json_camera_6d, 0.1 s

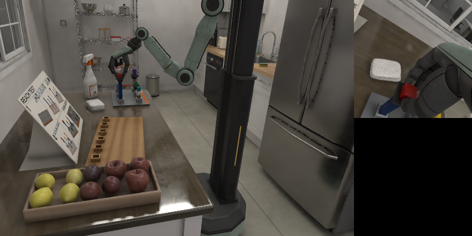R -337 -261 1503, -9 93 35, -99 -5 -12, 25, tips 20 32 149, 31 74 150, 7 77 149, -13 51 68. Base. Camera 1462, 4 -92 -39
{"arm": {"position": [-0.337, -0.261, 1.503], "rotation": [0.098, 0.362, -0.927, -0.991, -0.049, -0.123], "gripper": 0.025, "thumb": [0.020, 0.032, 0.149], "index": [0.031, 0.074, 0.150], "middle": [0.007, 0.077, 0.149], "ring": [-0.013, 0.051, 0.068]}, "base": [0.000, 0.000, 0.000]}

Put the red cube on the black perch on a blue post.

{"arm": {"position": [-0.337, -0.272, 1.498], "rotation": [0.098, 0.362, -0.927, -0.991, -0.049, -0.123], "gripper": 0.036, "thumb": [0.020, 0.025, 0.149], "index": [0.031, 0.082, 0.150], "middle": [0.007, 0.084, 0.150], "ring": [-0.013, 0.050, 0.071]}, "base": [0.000, 0.000, 0.000]}
